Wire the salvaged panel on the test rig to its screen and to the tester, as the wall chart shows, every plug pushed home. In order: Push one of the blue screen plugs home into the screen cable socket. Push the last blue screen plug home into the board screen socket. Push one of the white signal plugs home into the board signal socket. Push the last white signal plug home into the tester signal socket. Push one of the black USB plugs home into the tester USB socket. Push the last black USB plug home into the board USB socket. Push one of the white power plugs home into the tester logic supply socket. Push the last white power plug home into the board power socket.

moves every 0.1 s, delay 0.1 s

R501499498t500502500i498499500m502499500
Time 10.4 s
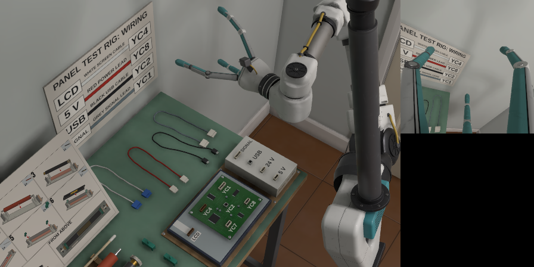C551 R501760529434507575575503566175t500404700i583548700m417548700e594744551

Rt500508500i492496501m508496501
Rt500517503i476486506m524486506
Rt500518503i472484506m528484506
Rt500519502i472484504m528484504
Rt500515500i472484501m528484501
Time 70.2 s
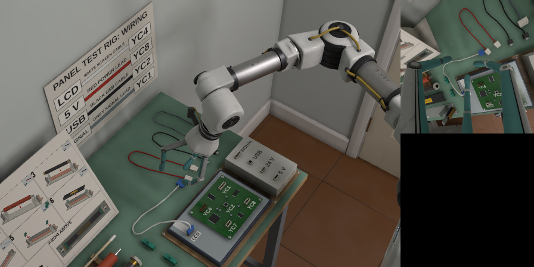C551 R482828479465594504594535500054t500449699i521512700m479512700e583756523

R491504510502477493500e495502497
R491505510502477493500e492502495
R491505510502477494500
R491505509502477494500
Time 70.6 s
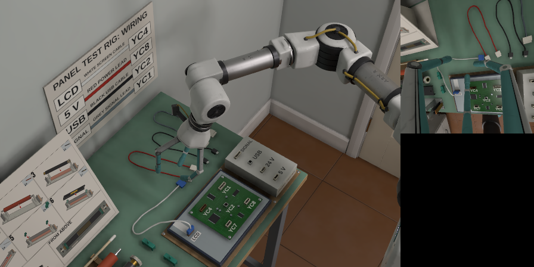C551 R479830482472596498593527524054t500449699i521512700m479512700e580757521

R490505510502477494500
R490504509502477493500
R490506509502477493500
R491510509502477493500
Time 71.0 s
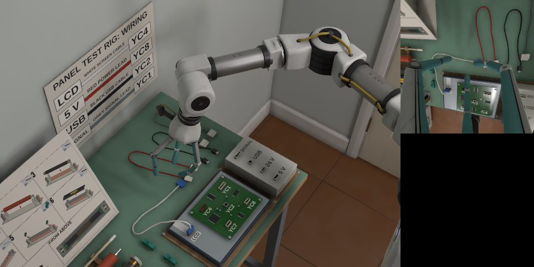C551 R477832486481598494586520547054t500449699i521512700m479512700e575758518

R491519508502478494500
R492528508501480495500
R493530506501484496500
R495527505501487497500
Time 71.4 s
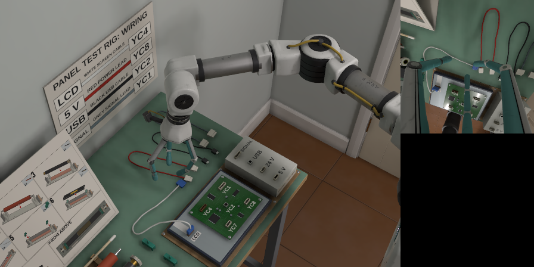C551 R475840489489599491575514565054t500449699i521512700m479512700e570762514

R497517503501492498500
hold
hold
hold
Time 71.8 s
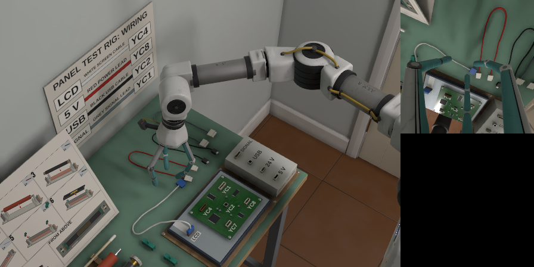C551 R474844490491599491570512570054t500449699i521512700m479512700e568764512

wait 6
R503503497
R506509496
R510517495
R513522495
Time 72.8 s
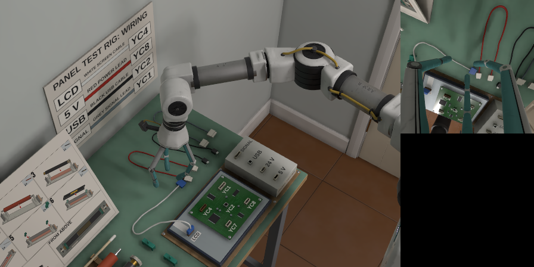C551 R475847489491599491570512570054t500449699i521512700m479512700e569765513

R513524495500501500500
R512522495
R508518496
R505514497
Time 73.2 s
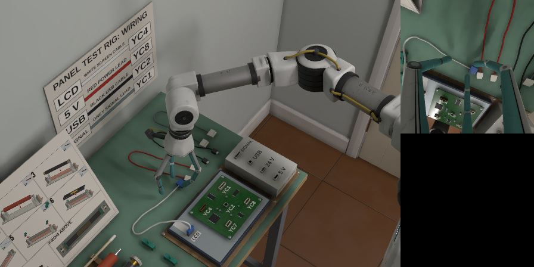C551 R479854488491599491571512570054t500449699i521512700m479512700e571768514

R502510498
R501507498
hold
hold
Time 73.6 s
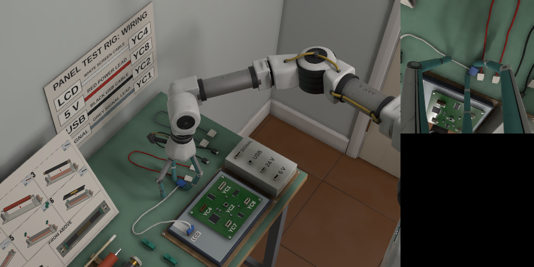C551 R479857488491599491571512570054t500449699i521512699m479512700e571770514

R500501499
Rm499500500
Ri500499500
Ri501499500
hold
R501500498i502499501m500501501
R501499498
R501498498
hold
R500499499i499501500m499500500
Ri499502499
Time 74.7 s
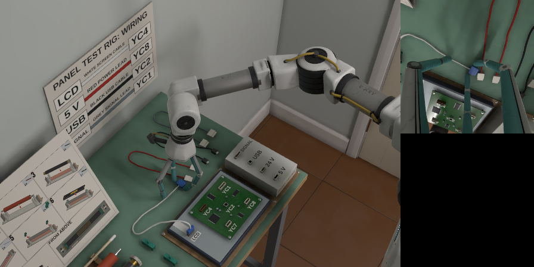C551 R479857488491599491571512570054t500449699i521513699m479512700e571770514

Ri498502499m499500499
hold
Ri501500500
R501498499i501499500
hold
Rm500500501
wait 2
Ri496498501m505497501
hold
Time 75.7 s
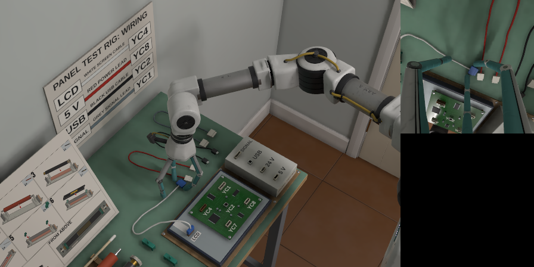C551 R479857488491599491571512570053t500449699i520512699m479512700e571770514

Ri496497501m505497501
Ri495497500m506497500
Ri494496500m506497500
Ri494497500m506497499
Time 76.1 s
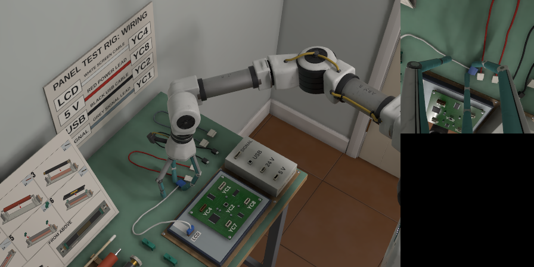C551 R479857488491599491571512570047t500449699i517509701m483509701e571770514

Ri493497499
Ri492498499
Rm506499499
Ri493499499
hold
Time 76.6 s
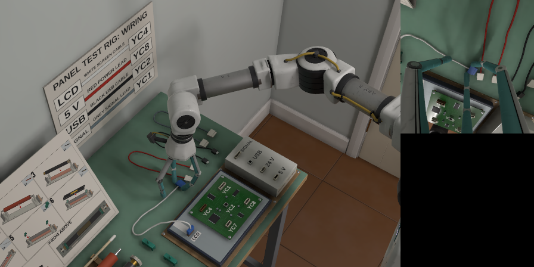C551 R479856488491599491571512570046t500449699i516508702m483508702e571769514

hold
R500497498
R501494498
R501488498
R501481498500501500500
R502472497501505500500
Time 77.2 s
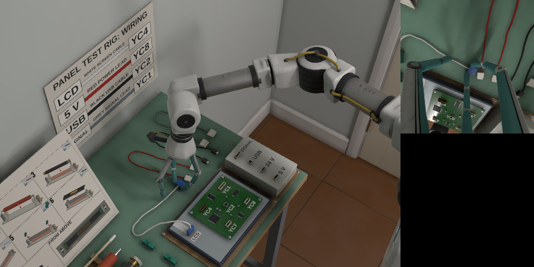C551 R479854488491599491571512570046t500449699i516508702m483508702e571768515

R503465495501510499500
R504460493500515498500
R505458492500517498500
R506464490500519498500
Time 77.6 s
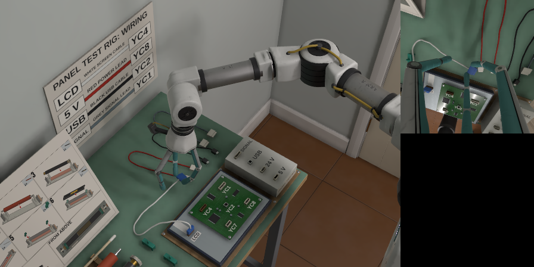C551 R480843486491599493579511560046t500449699i516508702m483508702e572763516

R508472489500521498500
R510483487500523497500
R510491486500524497500e501491501
R510496485500524497500
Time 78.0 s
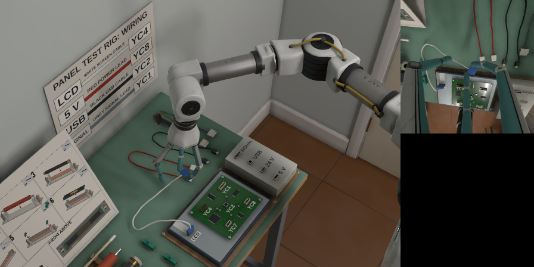C551 R483836483492600495591509540046t500449699i516508702m483508702e572759516

R510498484500525498500
R511499484501525498500
R511499484501525498500
R511499484500525497500
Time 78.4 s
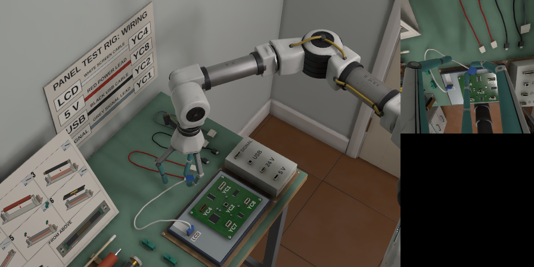C551 R486836479493600497599507514046t500449699i516508702m483508702e572757516

R511499484500525497500
R511499485500525497500
R511499485500525498500
R510499485500524498500
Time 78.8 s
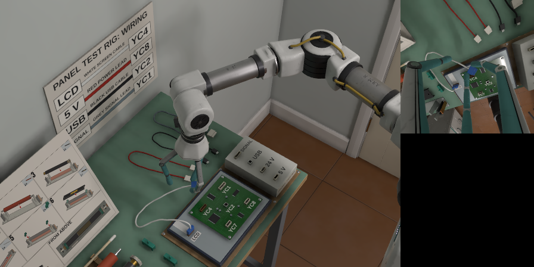C551 R489836474496600498599504487046t500449699i516508702m483508702e571757516

R510499485500524498500
R510500485501524497500
R511501484501525497500
R510505485501525497500
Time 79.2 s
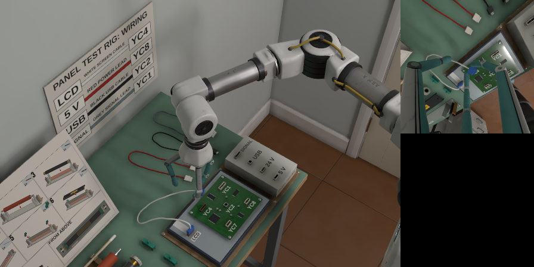C551 R492836470498600500592502461046t500449699i516508702m483508702e570757515

R510510486500523498500
R508512489500519498500
R506511491500514499500
R504507494500509499500
